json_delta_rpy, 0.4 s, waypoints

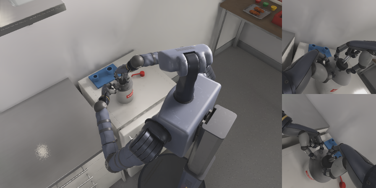R 518 -139 176, 0 1 -100, 99 15 0, 47, tips 15 17 124, 24 78 125, 6 79 125, -10 43 56, -22 42 51. L 529 -91 150, -19 -88 -44, -98 22 -2, 12, tips 20 -26 124, 18 -61 123, 6 -44 72, -10 -41 64, -21 -39 58. Base. Camera -149 509 1220, 39 -48 -79, -80 -60 -3

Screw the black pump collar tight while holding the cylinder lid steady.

{"right": {"position": {"x": 3.0, "y": -2.3, "z": -1.0}, "rotation": {"roll": -0.1, "pitch": -0.8, "yaw": 46.1}, "grip": 0.50, "thumb": {"thumb_x": 0.0, "thumb_y": -1.3, "thumb_z": 0.0}, "index": {"index_x": 0.0, "index_y": 0.3, "index_z": -0.1}, "middle": {"middle_x": 0.1, "middle_y": 0.5, "middle_z": 0.0}, "ring": {"ring_x": 0.0, "ring_y": -2.2, "ring_z": 6.2}, "little": {"little_x": 0.8, "little_y": -2.0, "little_z": 6.1}}, "left": {"position": {"x": 0.7, "y": 0.0, "z": -12.1}, "rotation": {"roll": 1.2, "pitch": 0.6, "yaw": 0.0}, "grip": 0.21, "thumb": {"thumb_x": -5.1, "thumb_y": 2.4, "thumb_z": 0.1}, "index": {"index_x": -3.0, "index_y": -9.6, "index_z": 1.8}, "middle": {"middle_x": 0.0, "middle_y": -0.1, "middle_z": -0.5}, "ring": {"ring_x": -0.1, "ring_y": -0.1, "ring_z": -0.7}, "little": {"little_x": 0.7, "little_y": 0.2, "little_z": -0.7}}}
